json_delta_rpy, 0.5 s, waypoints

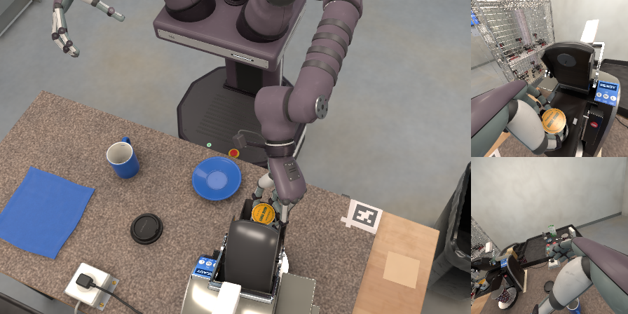R 546 -81 1234, 28 77 -58, 94 -35 -2, 114, tips 15 -24 137, 21 109 141, 4 109 141, -13 110 136, -28 111 118. L 748 414 1051, 37 -23 -90, -54 -84 -1, 22, tips 15 -15 139, 15 -68 139, 7 -35 70, -9 -34 61, -22 -34 55. Camera 1119 560 1993, -44 -24 -86, -40 92 -5

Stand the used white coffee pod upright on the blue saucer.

{"right": {"position": {"x": 0.5, "y": 0.1, "z": -0.4}}, "left": {"position": {"x": 0.5, "y": -0.1, "z": 43.3}, "grip": 0.06, "thumb": {"thumb_x": 1.0, "thumb_y": -10.9, "thumb_z": -1.0}, "index": {"index_x": 1.0, "index_y": 10.0, "index_z": -2.0}, "middle": {"middle_x": 0.0, "middle_y": -2.0, "middle_z": -4.4}, "ring": {"ring_x": -0.5, "ring_y": -2.1, "ring_z": -3.7}, "little": {"little_x": -1.1, "little_y": -1.1, "little_z": -2.7}}}
